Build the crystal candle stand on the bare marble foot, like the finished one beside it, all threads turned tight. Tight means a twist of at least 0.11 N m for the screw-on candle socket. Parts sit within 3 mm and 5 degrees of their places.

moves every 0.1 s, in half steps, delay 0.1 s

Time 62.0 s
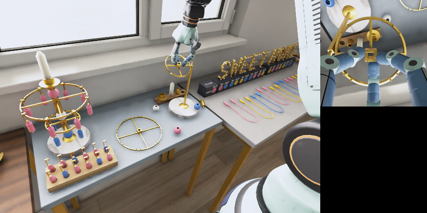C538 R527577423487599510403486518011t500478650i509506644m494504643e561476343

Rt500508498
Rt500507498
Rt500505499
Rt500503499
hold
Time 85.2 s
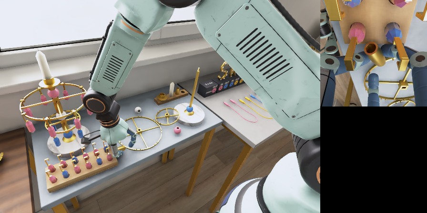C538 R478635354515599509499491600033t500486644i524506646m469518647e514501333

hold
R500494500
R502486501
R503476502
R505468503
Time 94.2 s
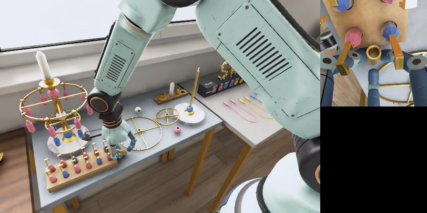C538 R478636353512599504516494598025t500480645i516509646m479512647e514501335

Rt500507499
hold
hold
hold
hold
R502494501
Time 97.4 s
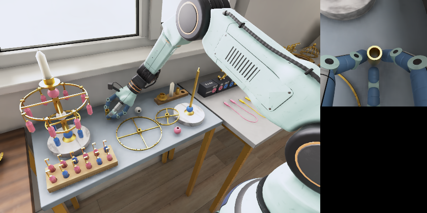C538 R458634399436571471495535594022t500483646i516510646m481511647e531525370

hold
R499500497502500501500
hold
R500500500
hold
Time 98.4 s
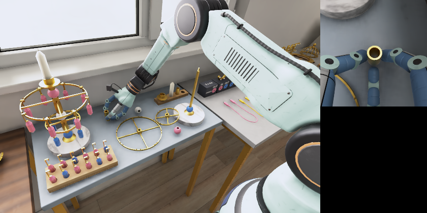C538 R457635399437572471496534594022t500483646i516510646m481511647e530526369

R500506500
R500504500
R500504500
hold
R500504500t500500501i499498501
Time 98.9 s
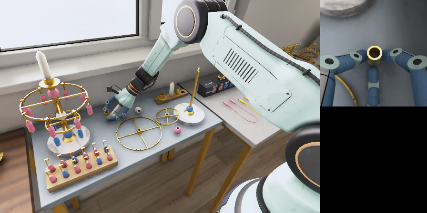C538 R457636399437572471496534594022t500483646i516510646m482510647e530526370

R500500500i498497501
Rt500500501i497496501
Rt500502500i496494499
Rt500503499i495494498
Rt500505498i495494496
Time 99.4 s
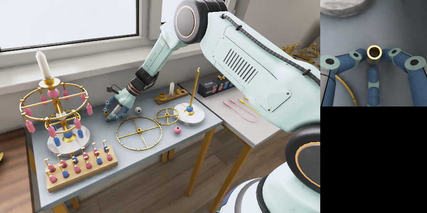C538 R457636399437573471496534594022t500481648i515509648m482510646e530526370

hold
Rt500488499i509505500
Rt500489499i510505501
Rt500489498i511506501
Rt500496500i503502501
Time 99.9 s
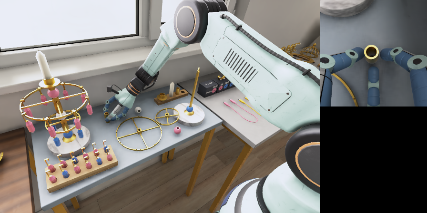C538 R457636399437572471496534594033t500472647i522512648m482510646e530526370

Rt500501501i498499500
Rt500504502i496498500
hold
Ri498499500
hold
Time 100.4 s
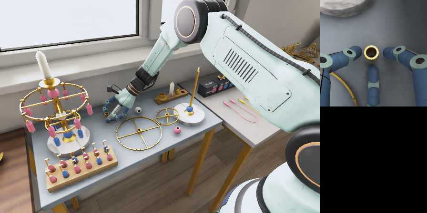C538 R457636399437572471496534594032t500473648i521512648m482510646e530526370

hold
hold
R506492502t500499498i503502498m494503500
R514482505498498499500t500496498i507504498m491505500
R522470508502492497500t500496499
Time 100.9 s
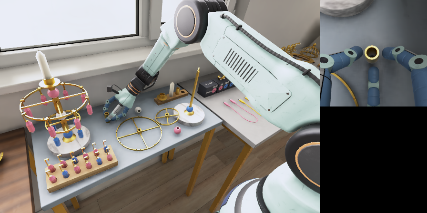C538 R458635399437572471496534594034t500473647i521512647m480512647e531525370

R526462508505482493500
R519462501512464486500
R511466495518446481500
R505470489524434480500
R500472486528430480500
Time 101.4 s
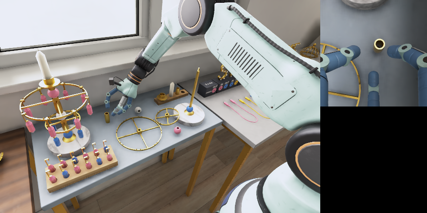C538 R464626399457582462469526591046t500469647i527516646m473515647e530521367

R490476483531428483500
R482482483532426485500
R476492489532428488500
R475502495533428491500
R473508496533428494500
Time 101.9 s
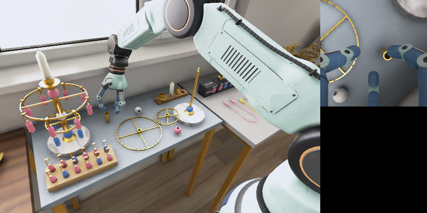C538 R461622396492596472418510557046t500469647i527516646m473515647e519521359

R474508499534430497500
R476506500529438500500
R481506499522450503500
R490506500515466503500
R496502499511480502500
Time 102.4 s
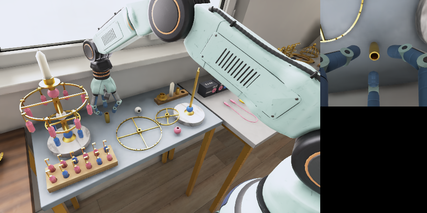C538 R455624396501600497400502505046t500469647i527516646m473515647e514519352

R497500501506492502500
R498502499502498501500
hold
R500500500500500500500
hold
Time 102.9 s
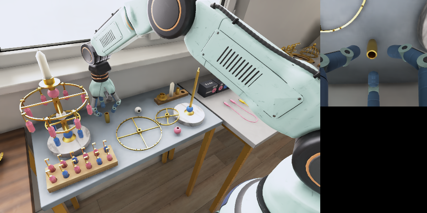C538 R455624396500600500400500499046t500469647i527516646m473515647e514518351

hold
R502510501t500505500i496498500m504498500
R501522503
R501536506t500505500m504498500
R503544507t500505500i496498500m504498500
R503540502t500505500m504498500
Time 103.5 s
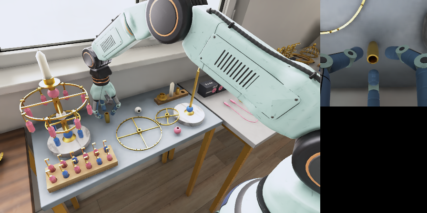C538 R455632397501600500400501499036t500475647i523513646m477513647e513523353

R502528501t500505500i497498500m504498500
R500514500t500505500i497498500m504497500
Rt500505500i497498500m504497500
Rt500505500i496498500m504497500
Rt500505500i496498500m505498500
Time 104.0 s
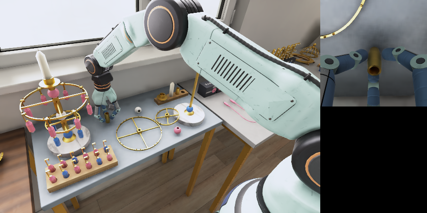C538 R455635397500600500400500499022t500483647i518511646m483509647e513525353

Rt500505500i496498500m505498500
Rt500505500i496498500m505498500
Rt500502499i499499499m502499499
Rt500504497i495496497m505496496
R500500500t500507496i491494495m509494494
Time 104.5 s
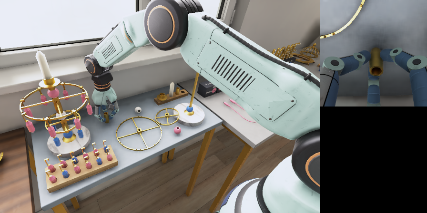C538 R455635397500600500400500499016t500486647i516510646m486508647e513525353

R500490500t500509495i489493494m511493494
R502478501t500506497i492496496m507497497
R513462502i493496497
R532450503
R557438505500498500500t500505498i493495497
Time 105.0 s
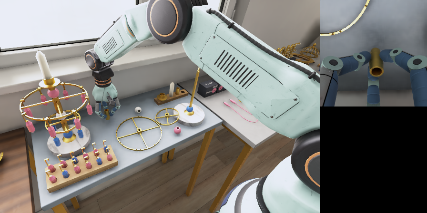C538 R459628398500600501400500499015t500487646i516510646m487507646e516518353

R579434508498496499500
R590430511
R591430509498498499500t500507497i491494496m509496496
R591430509498496499500t500508496i490494494m510496495
R590430514498494499500i489493494
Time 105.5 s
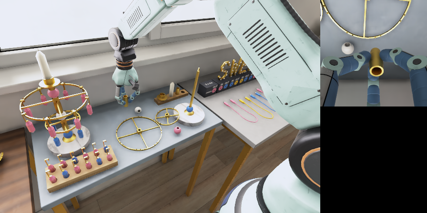C538 R482609400500600500400500496015t500487646i516509646m487507646e532496350

R589426515498492499500
R590424518498492499500
R587426518498490499500
R587426518498490496500
R588428520499490497500
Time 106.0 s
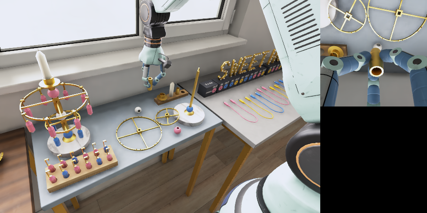C538 R506589405500600499401500488014t500488646i516509646m487507646e548482345

R590430521499490497500
R593436520499490497500
R597440521501492498500
R599446522501494498500
R596454520501496498500
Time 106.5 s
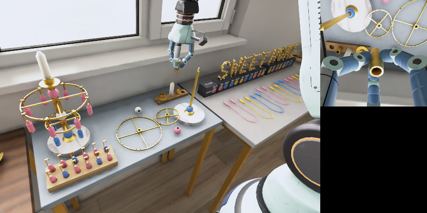C538 R531572410500600499402500480014t500488646i516509646m487507646e561473338

R585464517501496498500
R569474513503498499500
R546482510
R525490505
R512496504
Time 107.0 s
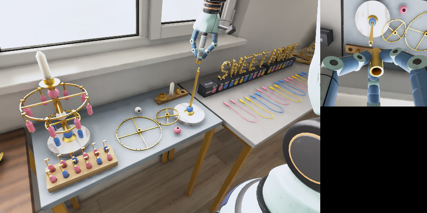C538 R548565414500600501402500478014t500488646i516509646m487507646e567471335

hold
R502500501
hold
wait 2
R502510501t500506497i491495496m508498496
R504520501t500505498i493496497m507498497
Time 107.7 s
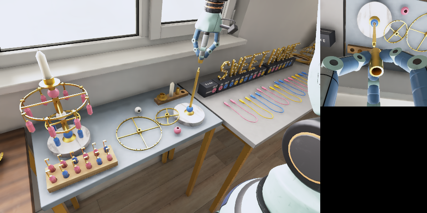C538 R548565414500600501402501478014t500488646i516509646m487507646e567471336

R504530501499498502500t500504498i494496497m506499498
R503536502t500503498i494496497m505499498
R502538501t500503499
R500534500i495497497m504499498
R500536500t500503499i495497498
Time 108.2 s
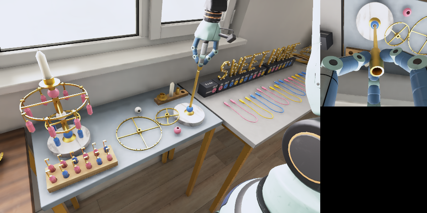C538 R549574414500600500403500477016t500487646i516509646m487508646e566473339

R500540500m503499499
R501544498498500506500t500502499
R503544499496500512500
R506544499494500523500
R508542498492500533500
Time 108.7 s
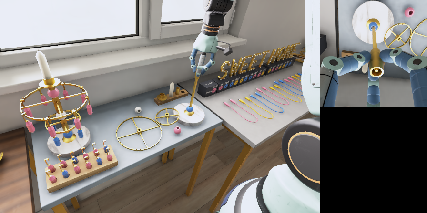C538 R549585415493600499403493477016t500487646i516510646m486508647e567476345

R510542500491500538500m505499498
R509542501491500538500
R507542500492500540500
R507544500493500539500
R507550500494500530500
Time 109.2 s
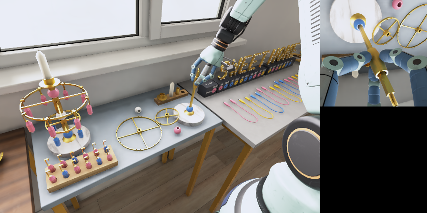C538 R550596415460591491411459480017t500488646i515510646m485510647e574483357

R506558499495500521500
R503566499498500511500
R503570499499500504500
R500566500
R501558498i496498498m507495497
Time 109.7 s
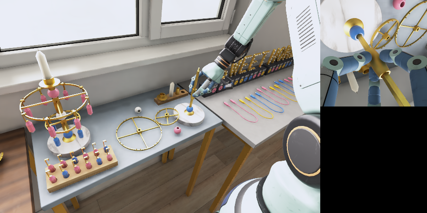C538 R550613415448585488417447481017t500488646i515510646m484511648e577494368

R501544498
R501526498
R500512500
hold
hold
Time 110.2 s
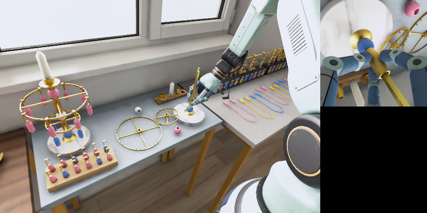C538 R550621415449585488417447481017t500488646i515510646m483510648e577498371

Rt500501500i497499499m506497497
R503498499t500501500i499500500m502499499
R507490500t500499500i501501500m499501500
R512480504t500496500i503501500m497502500
R521462505t500494500i504502500m496503500
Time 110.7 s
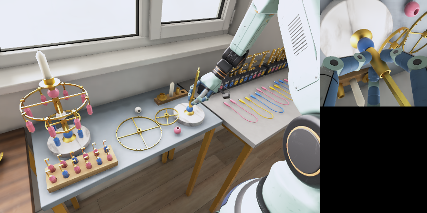C538 R551619415448585488417447481020t500487646i517511646m482511648e577497370

R527444507t500483500i512507500m489506499
R524418504499498494500i509504500m492504499
R519398504498496492500t500489500
R513390502497496491500
R509386501498494489500
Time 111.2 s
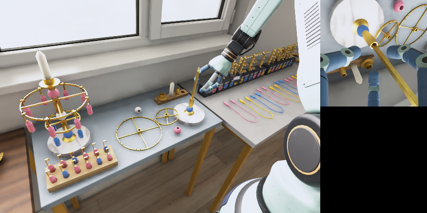C538 R557596416453587487415451480045t500470646i526515646m473516647e579485359

R504386501497496486500
R493390500497498486500
R458408498501504481500
R425430497504512476500
R400468494505518475500
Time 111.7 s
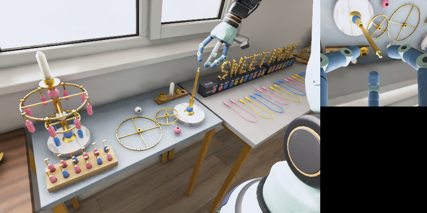C538 R550570415468594488408467482046t500469646i527515646m473516647e572475344

R388504493507524476500
R393538490509530477500
R405560486510536478500
R425580482510544478500
R448598481509548480500
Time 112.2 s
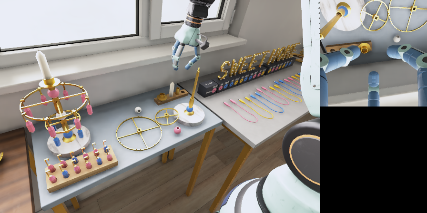C538 R525581412490599502401490510046t500469646i527515646m473516647e559476342

R469608478510550482500
R483612479510550482500
R488608479509548484500
R486604481506546485500
R488594482503542485500
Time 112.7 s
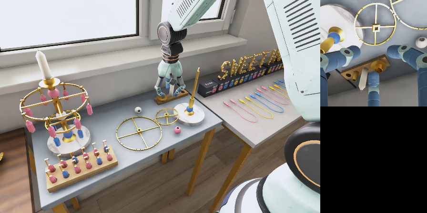C538 R520611407510599510414504552046t500469646i527515646m473516647e546487350

R492574487504534488500
R497550491503524492500
R497528493501514496500
R499514497499506497500
hold
